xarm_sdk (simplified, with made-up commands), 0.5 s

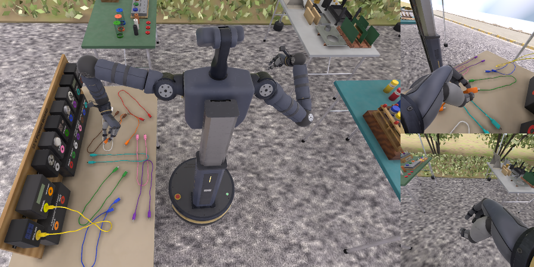R 407 -398 1116, 18 50 -85, 94 -34 0, 13, tips 15 27 124, 16 67 126, 6 43 74, -10 40 66, -22 39 60. L 23 559 941, -63 31 -71, 48 88 -5, 4, tips 16 -32 124, 16 -57 126, 7 -45 63, -10 -43 56, -22 -41 51. Base. Camera -717 177 2057, 56 -9 -82, -8 -100 6
right.set_servo_cartesian([407.3, -397.9, 1116.4, 179.8, -31.9, 70.0])
right.set_gripper_position(116)
right.move_thumb(15.1, 27.2, 123.9)
right.move_index(15.6, 67.4, 125.8)
right.move_middle(6.1, 43.2, 74.4)
right.move_ring(-10.1, 40.0, 66.4)
right.move_little(-21.7, 39.3, 60.1)
left.set_servo_cartesian([22.7, 559.2, 941.4, -176.3, -44.6, 148.7])
left.set_gripper_position(32)
left.move_thumb(15.8, -32.4, 124.4)
left.move_index(15.9, -57.1, 125.6)
left.move_middle(6.8, -44.9, 63.5)
left.move_ring(-10.0, -42.6, 56.4)
left.move_little(-22.0, -41.4, 51.0)
base.move(0.0, 0.0, 0.0)

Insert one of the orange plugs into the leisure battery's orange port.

right.set_servo_cartesian([407.0, -397.7, 1116.8, 179.8, -32.0, 70.0])
right.set_gripper_position(115)
right.move_thumb(15.2, 27.1, 123.9)
right.move_index(15.6, 67.1, 125.0)
right.move_middle(6.0, 43.2, 74.5)
right.move_ring(-10.2, 40.1, 66.2)
right.move_little(-21.4, 39.3, 60.1)
left.set_servo_cartesian([-82.5, 593.9, 948.7, -172.3, -44.2, 129.5])
left.set_gripper_position(0)
left.move_thumb(17.7, -45.5, 120.3)
left.move_index(17.9, -44.2, 120.7)
left.move_middle(6.7, -44.8, 63.4)
left.move_ring(-10.5, -42.6, 56.7)
left.move_little(-21.3, -41.3, 51.5)
base.move(-0.1, 0.0, 0.0)
